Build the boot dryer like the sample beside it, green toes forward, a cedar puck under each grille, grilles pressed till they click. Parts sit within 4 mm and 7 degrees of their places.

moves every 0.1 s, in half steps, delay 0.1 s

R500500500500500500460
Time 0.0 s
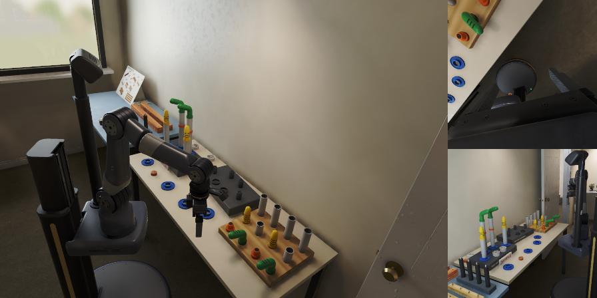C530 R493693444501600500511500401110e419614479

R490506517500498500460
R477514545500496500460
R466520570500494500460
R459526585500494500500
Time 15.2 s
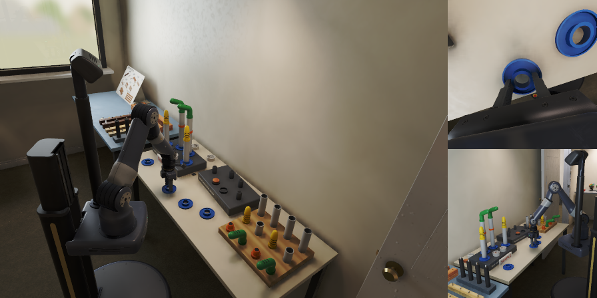C530 R442763582500600501550501414042e424634542

R530492400500518500500
R530492397500518500500
R529492399498516499500
R529492399498516499500
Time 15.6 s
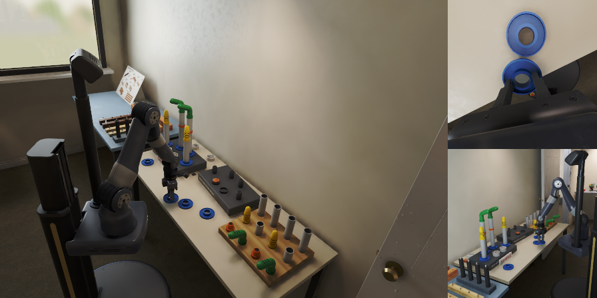C530 R449761560499600501538501408042e428627530

R530494401498518499500
R531494400500518500500
R529492399500516500500
R529492399498516499500
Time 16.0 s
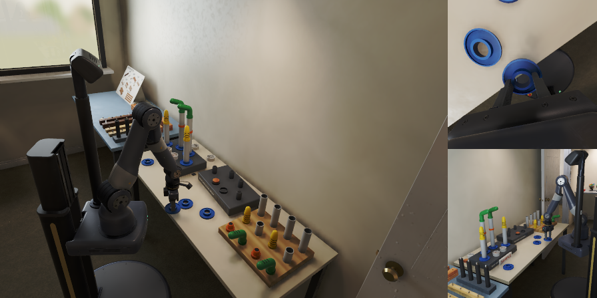C530 R455760538499600501526501403042e432623518

R530494400498518499500
R531494400498518499500
R530494401498518499500
R531498404498516499500
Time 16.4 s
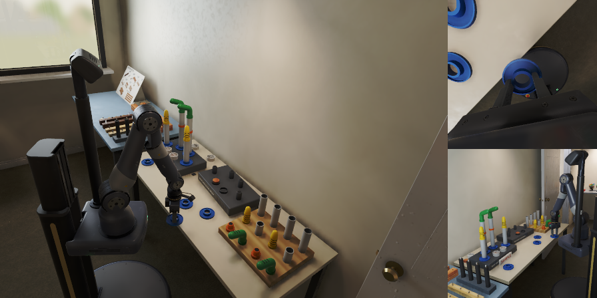C530 R461759515500600500512501401042e436621505

R528504410498514499500
R523510427498512499500
R517516448500508500500
R512516468500504500500
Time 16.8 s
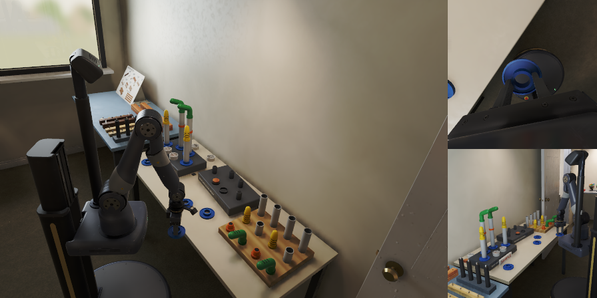C530 R466760498500600500502500400042e440621494

hold
R501502498
hold
hold
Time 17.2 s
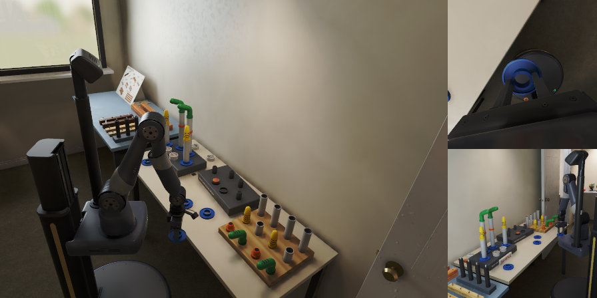C530 R467762495500600500501500400042e443623492

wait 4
R500496500
R498488499e500488500
R498474499e502474501
R500462500e500462500
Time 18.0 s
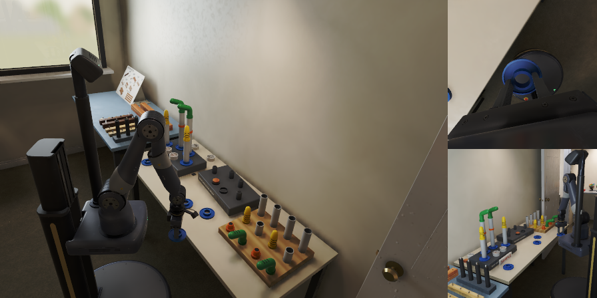C530 R467760495500600500501500400042e443622492

R500450500e489454499
R500450500e489454499
R498458499e498460499
R498462499e502462501
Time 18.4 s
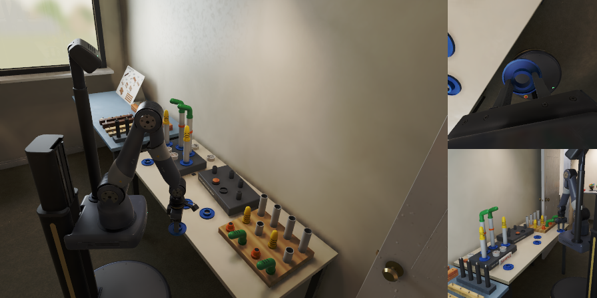C530 R467750495500600500501500400042e441612492

R498460499e502460501
R499458497e498458499
R501462498e502462501
R500462500e502462501
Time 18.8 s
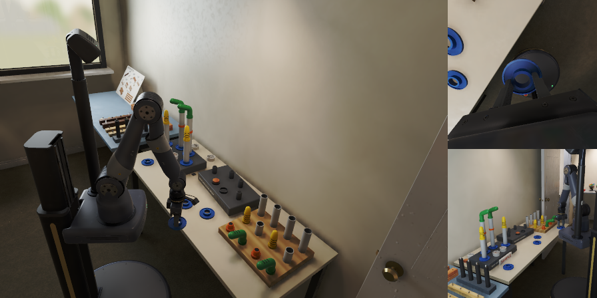C530 R467741495500600500501500400042e441603492

R500462500e502460501
R498458499e500458500
R498458499e500458500
R498462499e504460500
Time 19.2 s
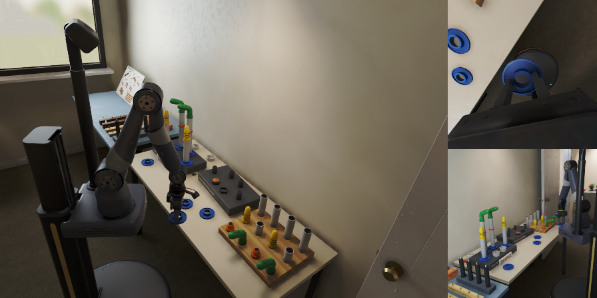C530 R467732495500600500501500400042e441595492

R500474500e517468501
R501486498e514482502
hold
R498498499
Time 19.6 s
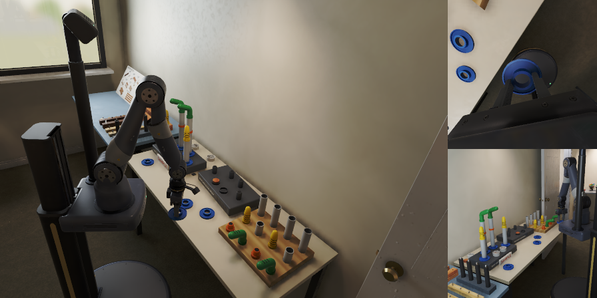C530 R467728495500600500501500400042e444588492

hold
hold
hold
B502502502
B508508507
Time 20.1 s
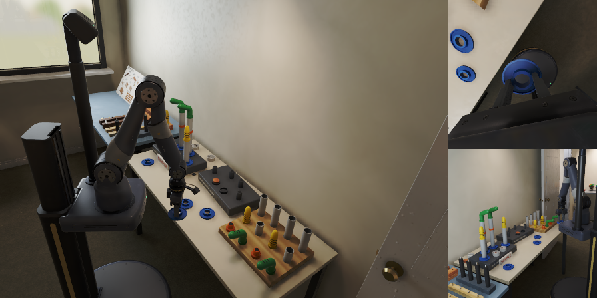C530 R467728495500600500501500400042e444588492

B515516514
B523524521
B529530528
B535536533
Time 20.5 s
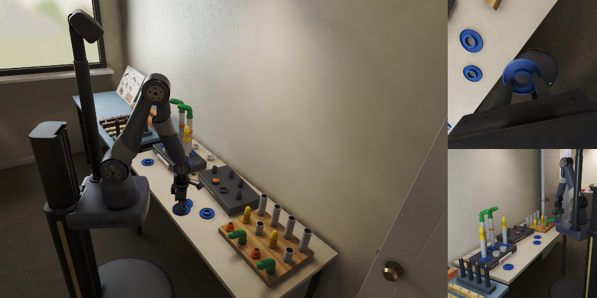C530 R472727505500600500505500400042e448588502

B539541537
B541545540
B544548543
B545549544
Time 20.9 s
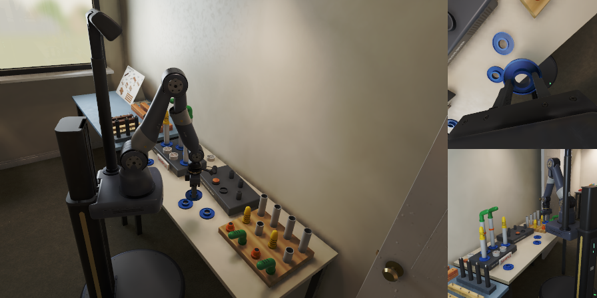C530 R484728534500600500516500401042e460588528

B545548544
B543546542
B540544539
B536539535
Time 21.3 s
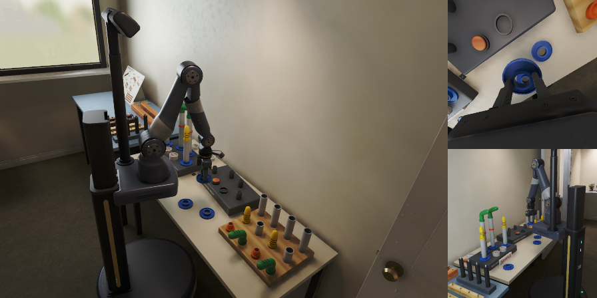C530 R493728570500600500529500404042e471588561

B531532530
B525526524
B518519517
B511511510
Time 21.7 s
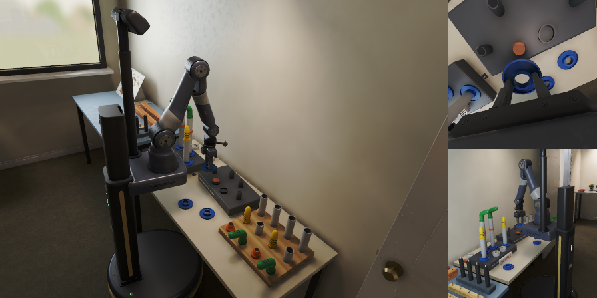C530 R497728597500600500538500407042e475588585

hold
hold
hold
hold
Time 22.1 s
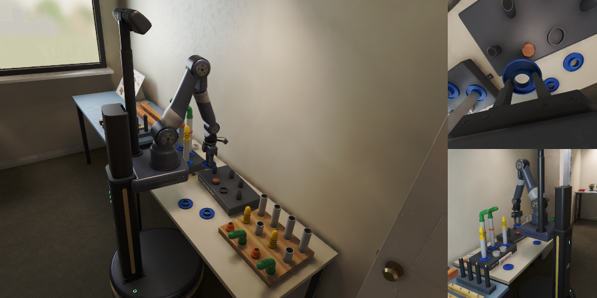C530 R497728601500600500539500408042e476588590

hold
B504504504
B513513512
B524525522
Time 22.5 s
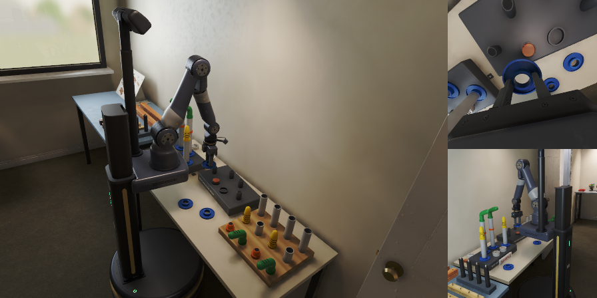C530 R497727602500600500540500408042e476588591

B533534529
B536537533
B535536533
B529531528
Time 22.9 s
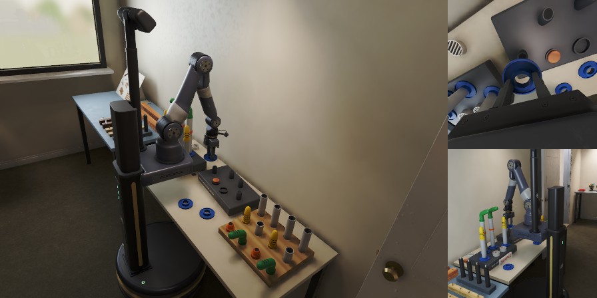C530 R498728626500600500547500412042e478588612

B522522520
B511510510
hold
hold
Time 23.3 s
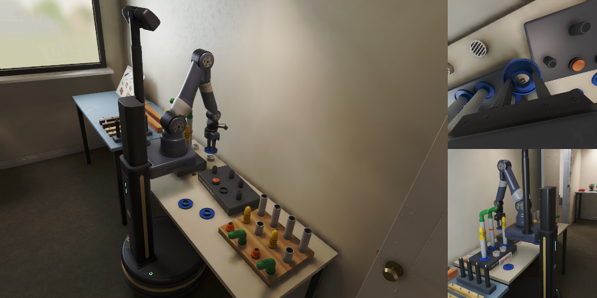C530 R497728644500600499553500415042e478588629

hold
hold
hold
hold
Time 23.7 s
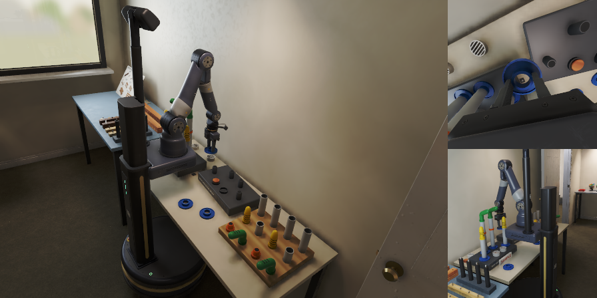C530 R497728643500600500552500415042e478588629

E499500
E486500
E458500
E427500
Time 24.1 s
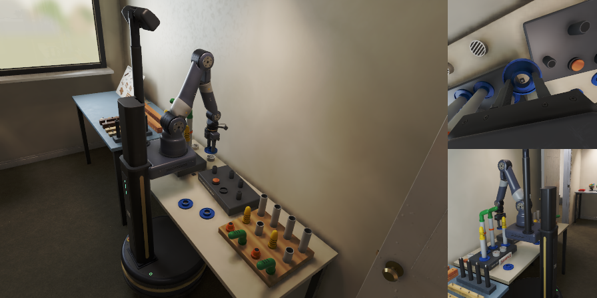C530 R497728643500600500552500415042e478588629

E407500
E408500
E430500
hold
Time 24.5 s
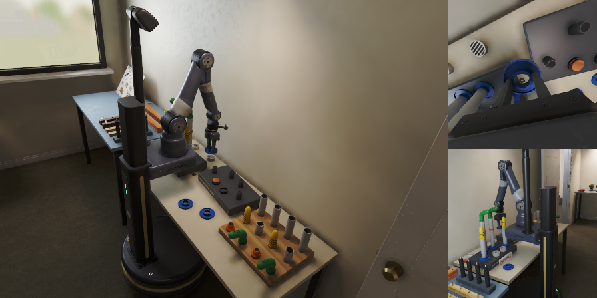C530 R497728643500600500552500415042e478588629

hold
hold
hold
hold
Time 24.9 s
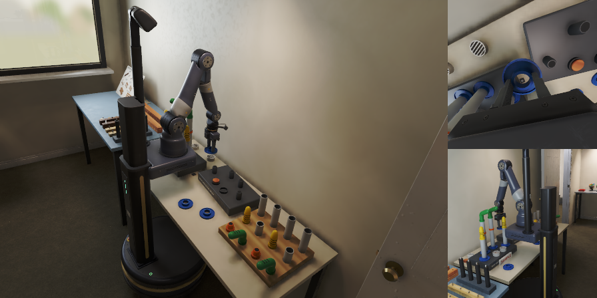C530 R497728643500600500552500415042e478588629

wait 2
R524504479
R550510456
R569516441
R579518435
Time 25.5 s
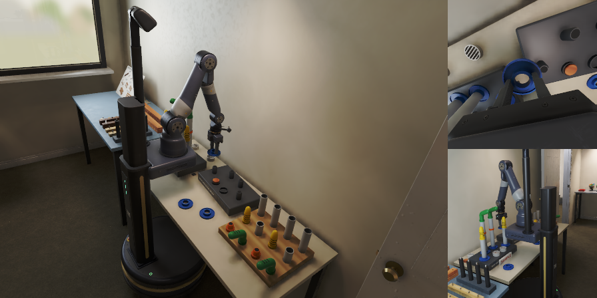C530 R504729637499600500552501415042e482589626

R582520432
R582522432498502499500
R575524437
R568526443
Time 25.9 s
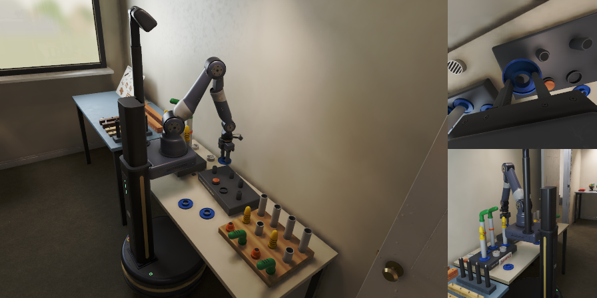C530 R522734622499600500552500414042e495594617

R550528456
R533528472501500498500
R515516488
R505504496
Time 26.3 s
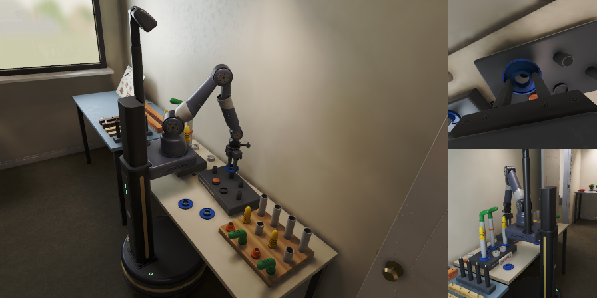C530 R532740614500600500551501414042e505601611

hold
hold
R499508497
R498518495
R499522497
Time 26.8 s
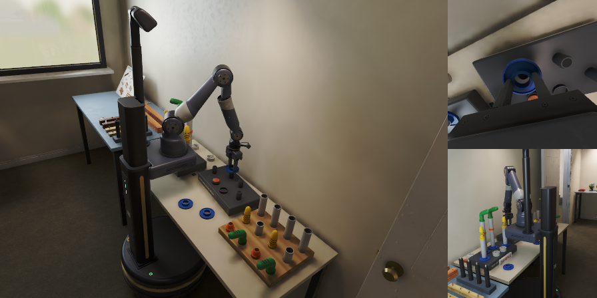C530 R532741613500600500552500414042e506602610

R500522500
R498522499
R498524499
R500526500
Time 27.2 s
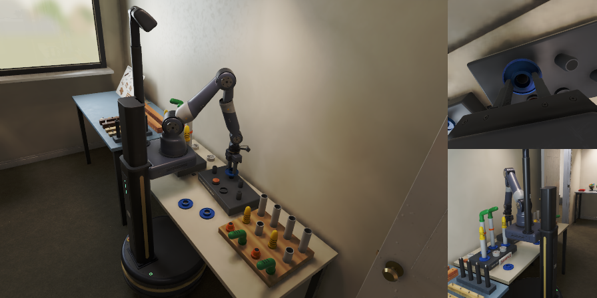C530 R532746613500600500552500414042e510606610

R500530500
R500530500
R498526499
R498518499
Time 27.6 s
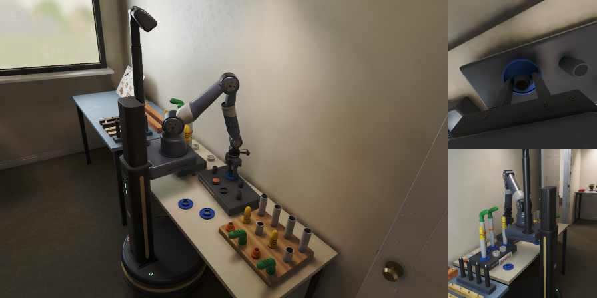C530 R532752613500600500552500414042e515611611

R498510499
hold
hold
R500500500500500500510
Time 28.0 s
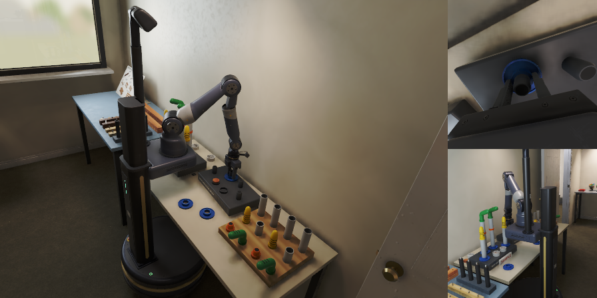C530 R532755613500600500552500414042e517614611

hold
hold
hold
R498494499
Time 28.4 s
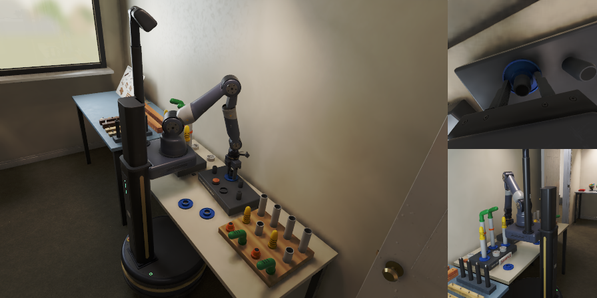C530 R532755613500600500552500414052e517614611

R498468499
R499442502
R493432510
R485436521
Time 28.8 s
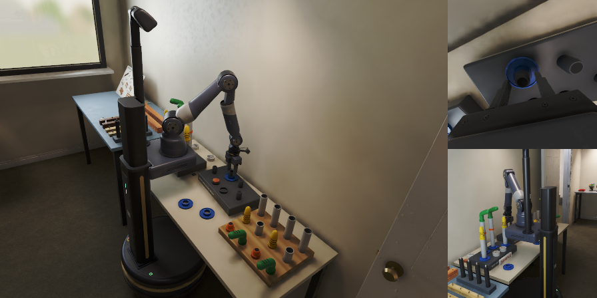C530 R532747613500600500552500414052e512608611

R472444546
R457454570
R451470583
R449486586500502500500
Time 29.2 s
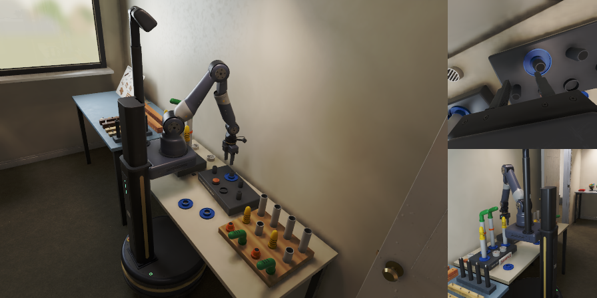C530 R525736626500600500552500414052e500598617

R448498588499508502500
R447506590501514503500
R448512588501518503500
R448514588498520504500
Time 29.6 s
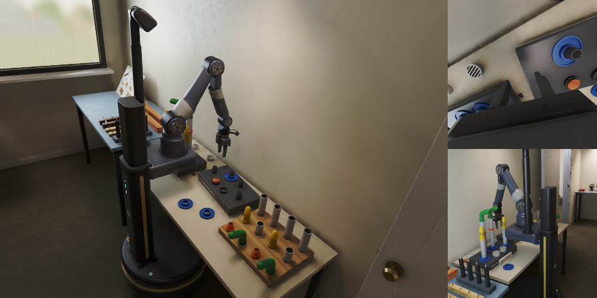C530 R514735645499600499545500411052e493596630

R446518587498520504500
R447520585501522503500
R447522585500522504500
R446524587500520504500
